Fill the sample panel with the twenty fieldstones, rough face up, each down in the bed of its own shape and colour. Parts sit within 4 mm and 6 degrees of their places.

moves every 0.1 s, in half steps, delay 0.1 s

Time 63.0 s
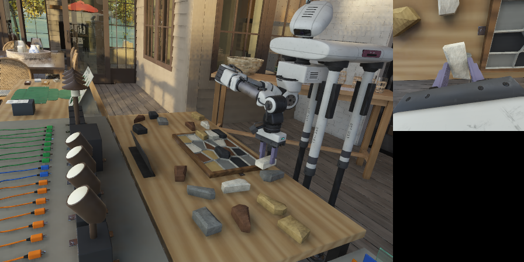C520 R578619500504600502446500584042e538549581

R416498610506556500500e497486629
R416500610507556498500e506486630
R416500610507556498500e515488626
R416498608506556500500e524488622
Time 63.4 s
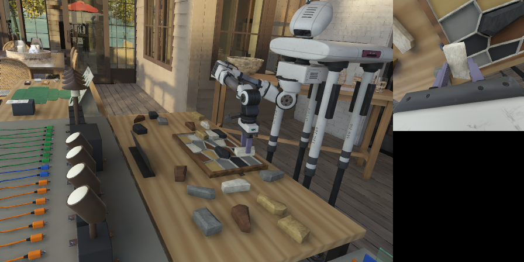C520 R558619526507600504488497599042e538547615

R418498609506556500500e524516616
R416498610506556500500e527528610
R416500610508556500500e534516600
R416498610508556500500e542498585
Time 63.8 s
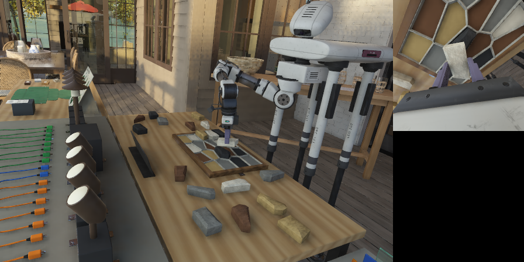C520 R544619546509599505523493597042e542550633

R418498609508556500500e543492573
R418500611508556500500e541494564
R416502610508556500500e538492553
R416504608510554501500e531496541
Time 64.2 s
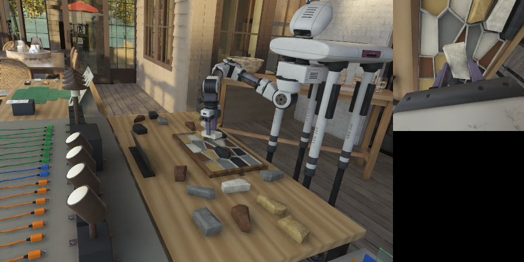C520 R524619571512599506564487576042e552549652

R422510602510550501500e525498531
R433512590508544502500e519500523
R453508562506532502500
R475504533504518501500
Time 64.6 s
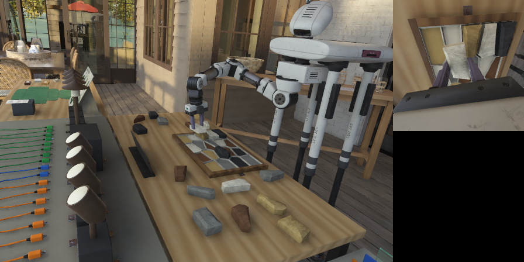C520 R509621591514599507586484549042e557549657

R491500510
hold
R500498500
R500498500500500500500
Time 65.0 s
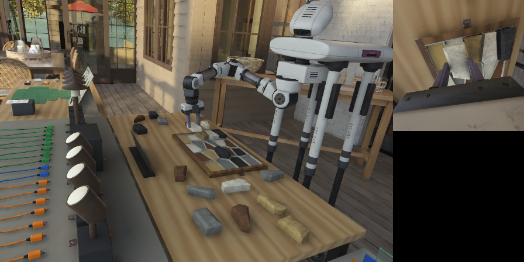C520 R507622594514599508588484545042e557549657

R500502500
R502516499
R504532499501498498500
R504540501
R502540501
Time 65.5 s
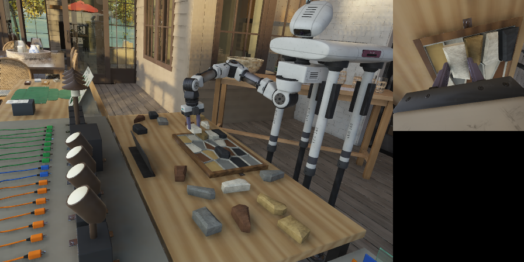C520 R508625594515599508588483545042e556551657

R500532500
R500524500e496510499
R500516500e500500500
R500512500500498500510
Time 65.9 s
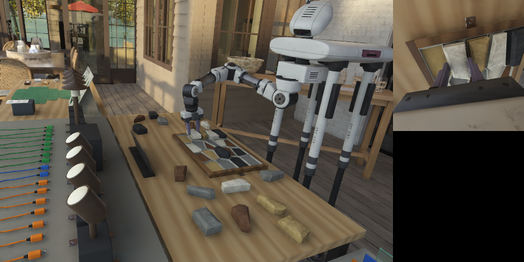C520 R508633594515598508587483545042e555555657

R500506500500498500504
R500500500500500500507
R502486501
R502476501
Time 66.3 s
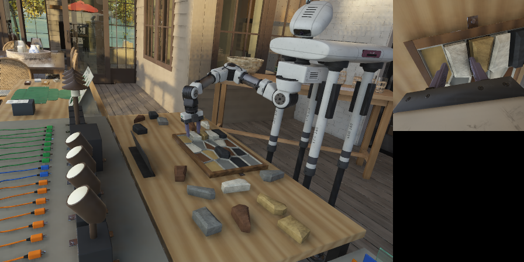C520 R508634594515599508587483546052e555555657

R502480501
R500492500
hold
hold
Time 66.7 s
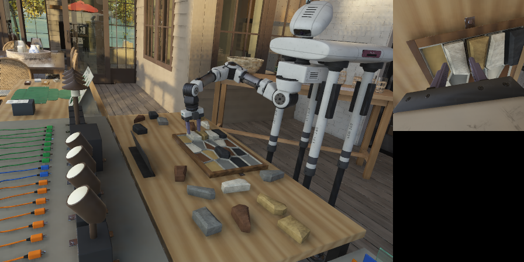C520 R508631594515598508587483546049e555554657

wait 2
R500492500
R501482504500500500530
R502470525
R503462550499498502500
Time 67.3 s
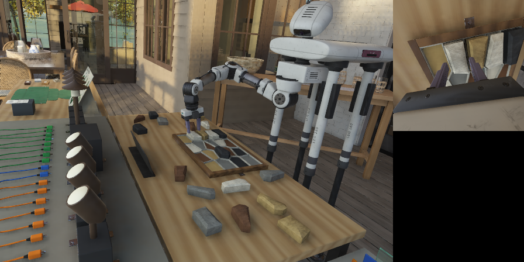C520 R508628594515598508587483546050e557552658

R505464584497496503500e557478550
R507476609497494505500e573486562
R506488628497494505500e582496567
R508498630497494505500e581504560
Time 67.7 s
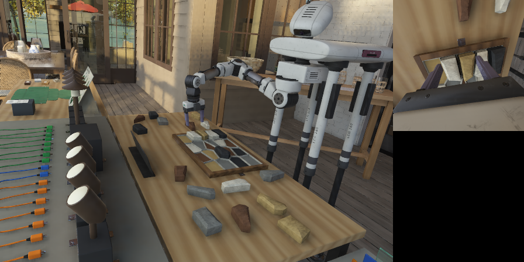C520 R509622613512599507586486549079e571549670

R509500633497494503500e579506554
R509500633497492505500e577510547
R507500632497492505500e574508540
R507502632497494505500
